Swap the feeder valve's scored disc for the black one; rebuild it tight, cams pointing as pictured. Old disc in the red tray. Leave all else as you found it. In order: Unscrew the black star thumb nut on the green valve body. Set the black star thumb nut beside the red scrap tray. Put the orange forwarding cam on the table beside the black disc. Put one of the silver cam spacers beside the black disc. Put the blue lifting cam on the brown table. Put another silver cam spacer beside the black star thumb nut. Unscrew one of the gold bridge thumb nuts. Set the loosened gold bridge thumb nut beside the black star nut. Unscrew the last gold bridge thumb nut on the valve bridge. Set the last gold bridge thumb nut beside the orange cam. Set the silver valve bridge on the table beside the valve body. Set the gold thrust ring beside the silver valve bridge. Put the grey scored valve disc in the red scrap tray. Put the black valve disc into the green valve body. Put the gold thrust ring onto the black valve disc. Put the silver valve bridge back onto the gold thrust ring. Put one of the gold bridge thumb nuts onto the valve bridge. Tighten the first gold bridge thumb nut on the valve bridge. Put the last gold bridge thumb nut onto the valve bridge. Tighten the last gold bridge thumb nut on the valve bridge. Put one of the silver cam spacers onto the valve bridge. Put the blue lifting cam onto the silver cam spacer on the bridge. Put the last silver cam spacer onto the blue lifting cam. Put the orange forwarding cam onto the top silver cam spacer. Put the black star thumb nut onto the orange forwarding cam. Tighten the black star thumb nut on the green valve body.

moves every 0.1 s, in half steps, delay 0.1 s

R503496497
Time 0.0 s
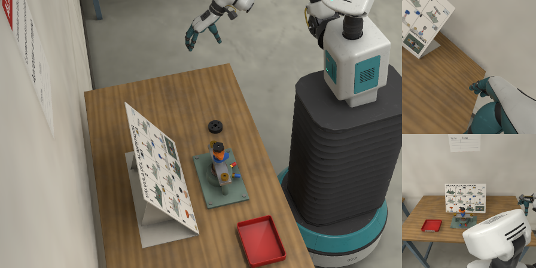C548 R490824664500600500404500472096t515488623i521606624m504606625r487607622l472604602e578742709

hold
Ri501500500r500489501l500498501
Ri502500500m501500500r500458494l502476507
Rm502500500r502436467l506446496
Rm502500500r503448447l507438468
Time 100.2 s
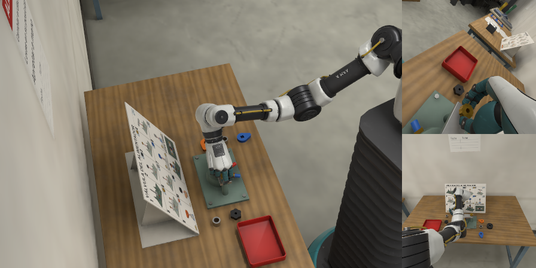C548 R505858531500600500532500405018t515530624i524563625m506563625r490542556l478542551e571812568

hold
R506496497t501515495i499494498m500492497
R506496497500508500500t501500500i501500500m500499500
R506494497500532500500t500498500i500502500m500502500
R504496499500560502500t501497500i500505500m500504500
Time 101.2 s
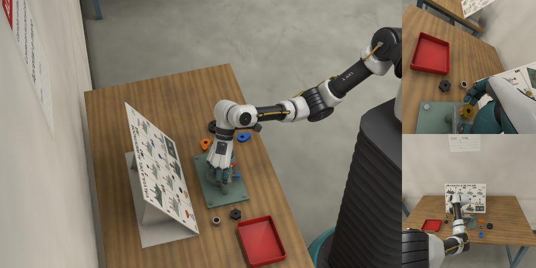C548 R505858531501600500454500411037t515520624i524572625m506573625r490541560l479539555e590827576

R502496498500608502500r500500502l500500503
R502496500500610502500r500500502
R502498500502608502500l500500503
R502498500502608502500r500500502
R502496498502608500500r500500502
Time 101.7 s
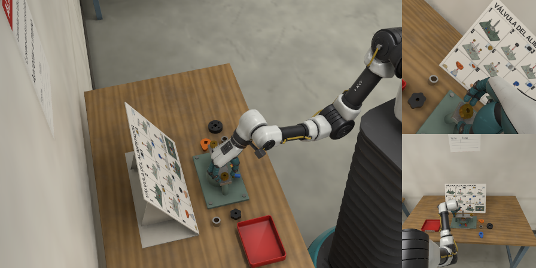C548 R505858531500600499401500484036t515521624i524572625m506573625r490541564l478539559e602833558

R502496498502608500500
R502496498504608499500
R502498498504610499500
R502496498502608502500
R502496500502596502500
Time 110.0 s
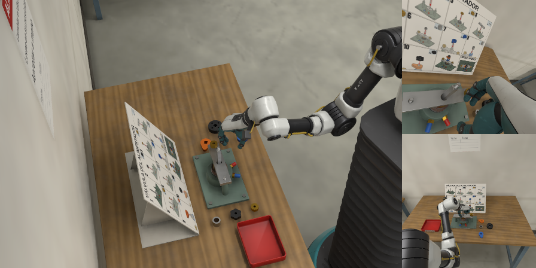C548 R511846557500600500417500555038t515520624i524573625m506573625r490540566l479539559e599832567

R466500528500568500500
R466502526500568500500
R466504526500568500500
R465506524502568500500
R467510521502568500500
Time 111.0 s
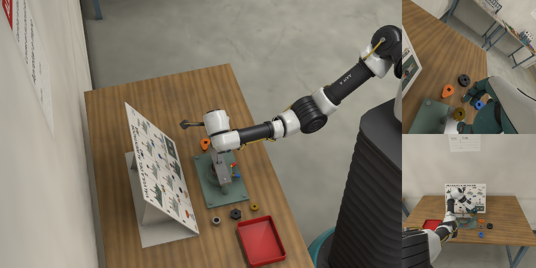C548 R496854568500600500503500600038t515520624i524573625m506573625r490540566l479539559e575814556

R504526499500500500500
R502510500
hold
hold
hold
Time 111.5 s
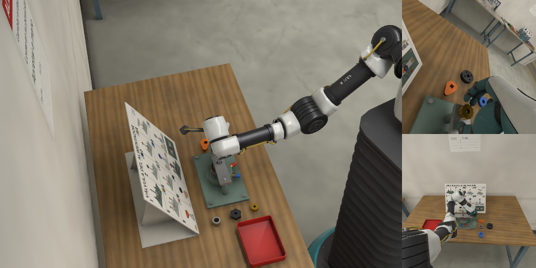C548 R496859568500600500504500600038t515520624i524573625m506573625r490540566l479539559e575815556

Rt500511500i500489500m500488500
R504494497
Rt500511500i500489500m500492499
Rt500498500m500499499
Rt500509497i499496498m500493497r500500499
R502496498500496500500t502520493i498491496m500488495r500500497l500500497
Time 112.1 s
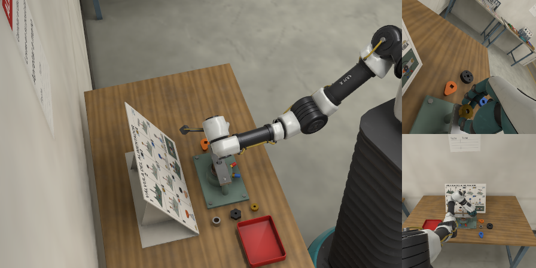C548 R496859568500600500504500600022t515527625i525563626m506565626r490540566l479539559e575815556

R502496498500470500500t502523492i498491496m500487495l501500497
R502494498500438500500t502519494m499489496r500500497
R504494499500410500500t501520493i498491497m499488495r500500497l501501498
R502496500500392502500t501518494l500500498
R502496500500386502500m500489495r500500497l500500498
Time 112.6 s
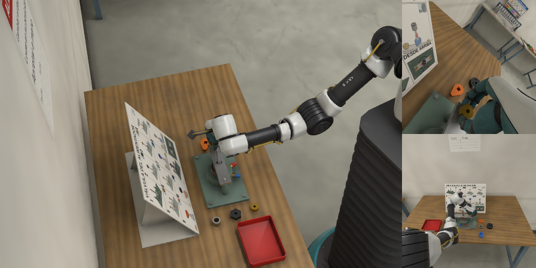C548 R496859568501600500459500591018t516530624i524562625m506563625r490540562l479540556e586825565

R502494500500384500500t501522493i498490497m500488495r500500497l500500498
R502494500500386500500t501525491i498489496m500487494l500501498
R502496500500384500500t501528489i498487496m500486494r500501497l500501498
R502496500500384500500l500501498
R502496500498386500500m499486494
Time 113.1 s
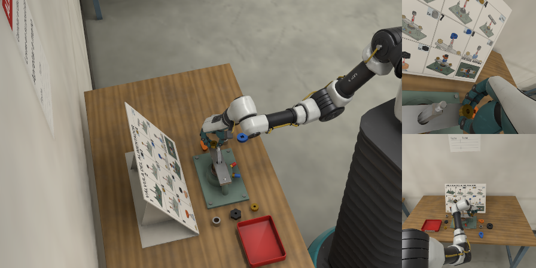C548 R496859568500600501401500514018t517530624i523562625m507563625r490541558l479541552e595827590

R502496500498392500500t500527489r499501499l500501499
R502496500498396500500
R500496500498400498500
R500496500500404498500r500502499
R500496500500406498500
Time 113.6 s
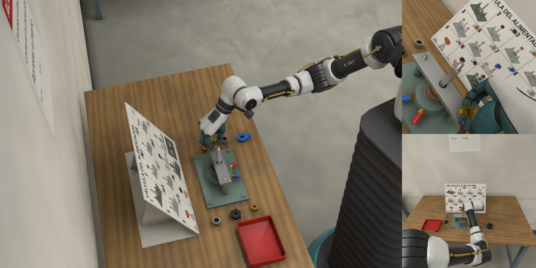C548 R496859568500600501429500430017t516530624i523562625m506563625r490542557l478542551e588816606

R500496500500404498500
R500496500500404498500
R500496500500408498500
R500496500500416498500
R502496498500446498500t498527489
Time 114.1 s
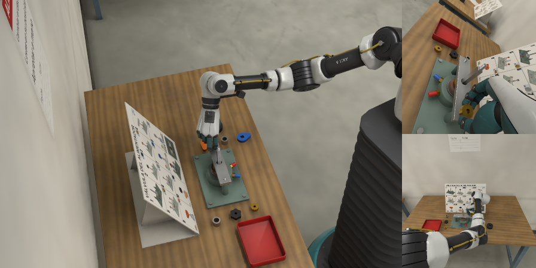C548 R496859568499600500501500400017t517530624i523562625m506563625r490543556l478542551e570806591

R502496498500476498500
hold
hold
Rt497521492i499489496m500489495
R502496498502508498500t499508498i500496499m500495499
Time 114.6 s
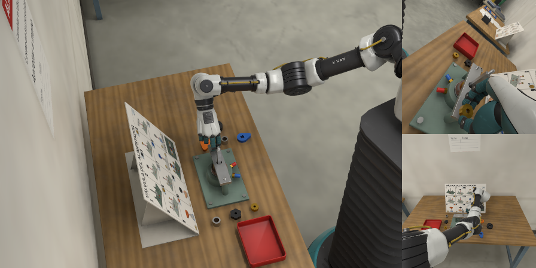C548 R496859568499600500519500402017t517530624i524562625m506563625r490543556l478542551e567804588

R502496498502534498500t500499500i500501500m500501500
R502496500500562500500t500498500i499504500m500503500
R504496499500586500500t500496500i499505500m500505500
R506496499500596500500t499493500i499509500m500509500r500500503l500500502
R506496497498600500500t499493500m500507500r500497506l500499504
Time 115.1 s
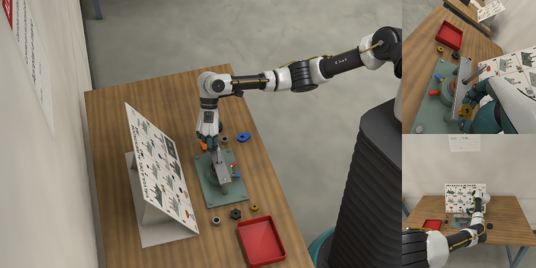C548 R496859568500600501474501403026t517526624i524567625m506567625r490543556l478542551e580812602

R506496497498598500500t499496500i500504500r500499504
R504496497498598500500t499499500r500498505l501498505
R502498498498598500500m501500500r500499505
R500498498500602500500
R500498498502608500500l500500502
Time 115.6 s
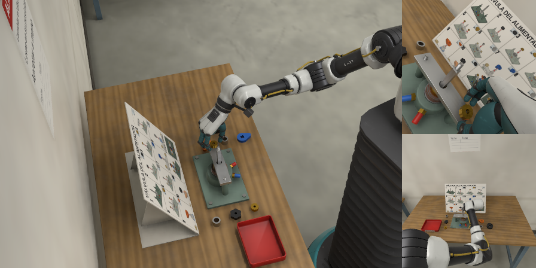C548 R496858568500600499411500455036t516521624i523573625m506572625r490540564l479540558e594822602

R502498498502614500500r500500501
R502500498502616500500
R502500500502616500500l500499501
R502500500502618498500
R502498498502618498500
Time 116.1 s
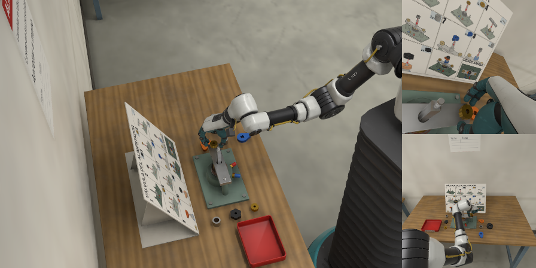C548 R496858568499600498413500548036t515521624i523572625m507572625r490540566l478539559e593829576

R502498498504618497500
R504498497504614497500
R504496497502604498500
R506494497502588498500t500505500i500494500m500494500
R506494499502552498500t500511500i500488500m500488500
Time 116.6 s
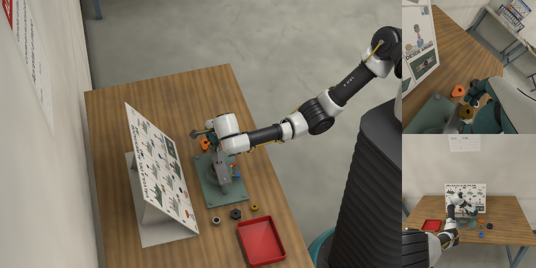C548 R496859568499600500489500599036t515521624i523572625m507572625r490540566l478539560e577817557

hold
R504496499500504498500t499508500i500495500m500495500
R504496497500496500500t500503499i500498499m499497498
R504498497500470500500t501515495i499492497m499491496r500500498l501501498
R504498497500438500500t503526490i498487495m499486493r500500497
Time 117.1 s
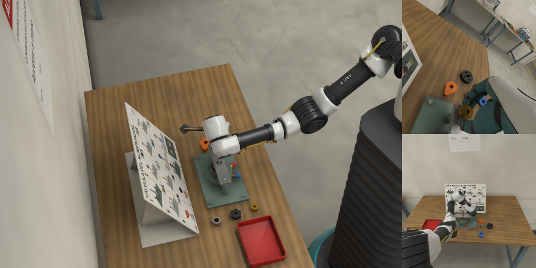C548 R496859568500600500502500600021t515528624i524564626m506565626r490540566l478539560e577816557

R504496499500408500500t503528489i498485495m499484493l501501497
R504496499500392500500t502528489i497484495m499483493r500500497
R504496499500386500500t501527489r500500497l500500498
R502496500500384500500t500528489l500500498
R504496499500384500500m500485493r500500497l500500498
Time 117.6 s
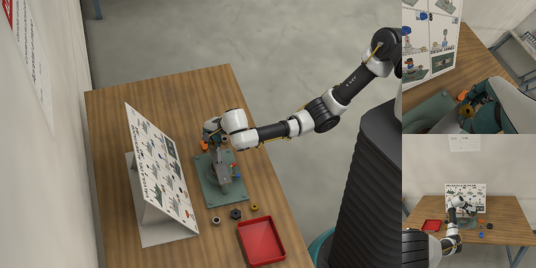C548 R496859568500600500427500568017t518530624i523562625m505563625r490540561l479540556e592829574

R504496499500384500500
R504496499500384500500t498526490i498486495m500486494r500501497l500501498
R504496499498384500500t498525490m500487494l500501498
R502496500498390500500i499487495l500501498
R502496500498396500500t498523491m500487494r500501498l500501498
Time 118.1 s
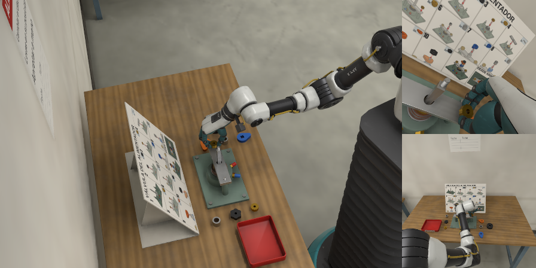C548 R496859567500600501403500475017t517530624i523562625m505563625r490541558l478541553e594823600

R502496500498400498500i499488496
R502496500498404498500
R500496502500402498500t499525491r499502499
R500498502500404498500
R500496500500406498500
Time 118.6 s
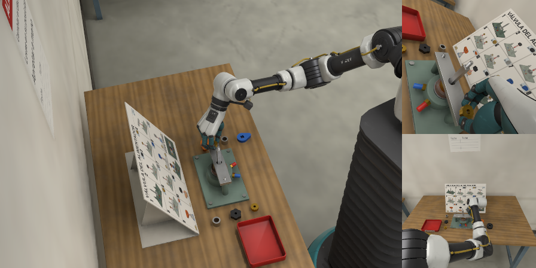C548 R497859567500600501456501410017t516530624i525561625m506563625r490542556l478542551e581812602

R500496500498410498500
R500498500498418498500
R502496500500446498500
R502496498
hold
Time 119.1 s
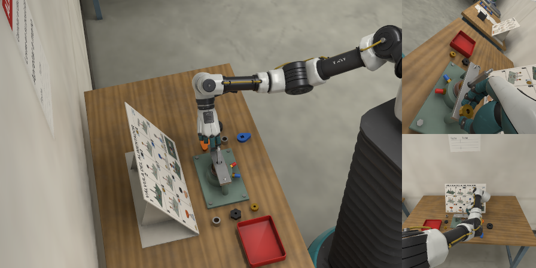C548 R496859568500600500517500402017t516530624i525561625m506563625r490543556l478542551e567804588

R502496500500500500500
hold
hold
Rt499514496i498494498m500493497
R500496498500508500500t500501500i500499500m500499500
R500496500502534500500t500498500i500502500m500502500
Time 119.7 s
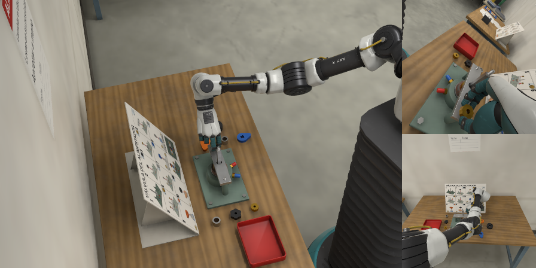C548 R496859568500600500518500402018t516529624i524561625m506563625r490543556l478542551e568804589

R500496500500562500500t500496500i500504500m500504500
R502496500500584498500t499492500i500510500m500509500r500499502l500499501
R504496499498594498500t499492500i499510500m500508500r500498504l501498503
R506496497498596500500t499496500m500505500r500497505l501498506
R506496497498596502500i499502500r500499506l500499503
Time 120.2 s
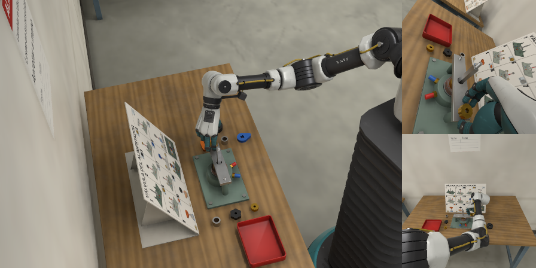C548 R496859568501600500459501409036t515521624i525572626m506572626r490541558l478540553e584813604

R503496495498594502500m501500500l500500502
R501496496500596500500r500501504l500500502
R502498498500600500500i500499500r500500502
R502498498500606500500r500500502
R502500500500612500500l501500502
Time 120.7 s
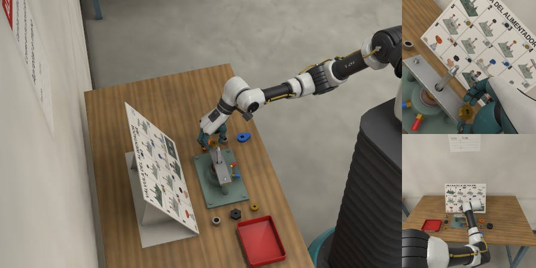C548 R496858567500600499405500469037t515521624i524572626m507573626r490541565l478539558e595824599

R500498500502616500500r500499501
R500498500502618498500
R502498498502616498500
R502500498502618498500
R504500497504618497500
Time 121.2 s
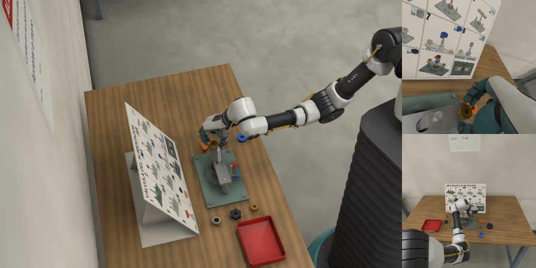C548 R496858568499600498422500563036t515521624i524572626m507573626r490540566l479539559e591828572

R504498497502618498500
R504496497502606498500
R504494497502590498500t500503500i500496500m500496500
R504494497502558498500t500512500i500488500m500488500
R504494499502526498500
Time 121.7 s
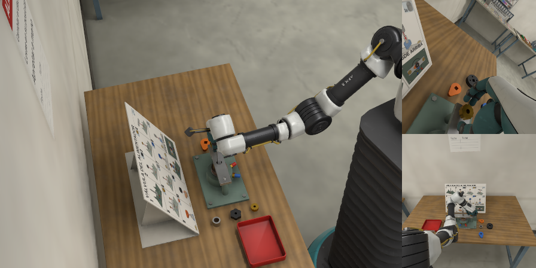C548 R496858567499600500500500600033t515522624i524570626m507571626r490540566l479539559e575815556

Rt500506500i500494499m500494499
R504496499500498500500i499497499m499497498
R504498497500474500500t502514495i498492497m499492496r500501498l500500499
R504496497500444500500t503526490i498487495m499487494r500500497l500500497
R504496497500414500500t503530487i498484494m499485493
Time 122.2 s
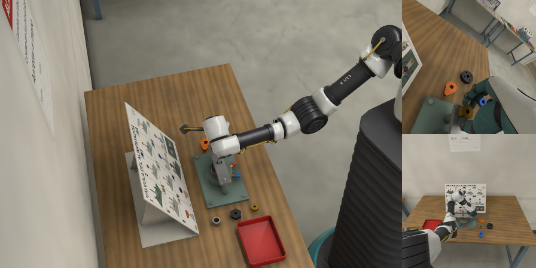C548 R496859568500600500494500600019t516529624i524563625m506564625r490540565l479539559e578818558

R504496499500396500500t502528489r500500497
R502494500500386500500i497484495m500485494r500500497l501501498
R502494500500384500500l501501498
R502494500500382502500t501528489r500500497l501501498
R502496500500382502500t501527489i496486495m500486494l500500498
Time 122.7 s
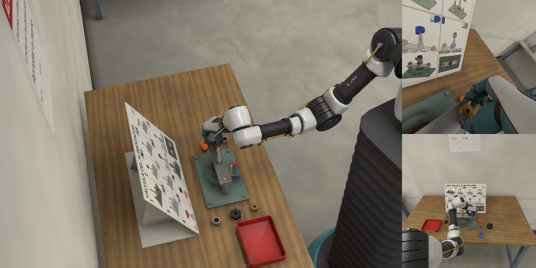C548 R496859568501600500418500557017t516530624i525562625m506563625r490540561l479540555e593829578

R502496500500384500500t501525490m500487495r500501497l500500498
R502496500498386498500t501524491i497487495m500488495l500500498
R502496500498388498500t500523491i498488495r500501498l500501498
R502496500498394500500t500522492i498488496m500489495
R502496498498400500500r500501499
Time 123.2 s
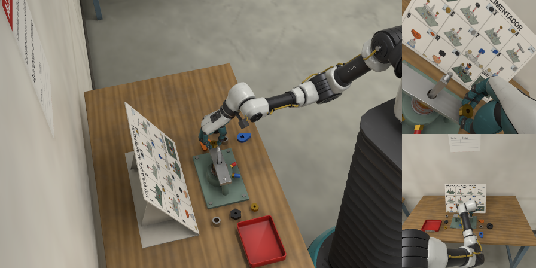C548 R496859568500600501407500462017t515530624i525562625m506563625r490541557l478541552e593821603

R502496500498404498500t501523492m500488495l500501499
R502496500500406498500
R500496500500406498500t502524491i497488496r499501499
R500496500500406500500
R502496500500408500500
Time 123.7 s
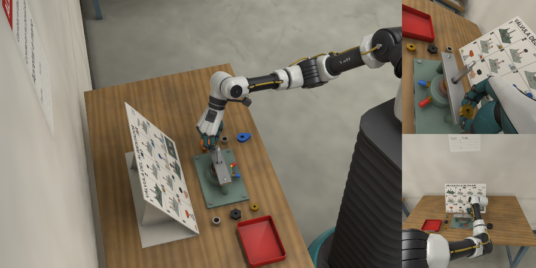C548 R496858568500600501465501406017t515530624i524562625m506563625r490542556l478542551e579811601

R502498500500412500500
R502496498500434498500
R502496498500468498500t500524491i497486495r500501500
hold
hold
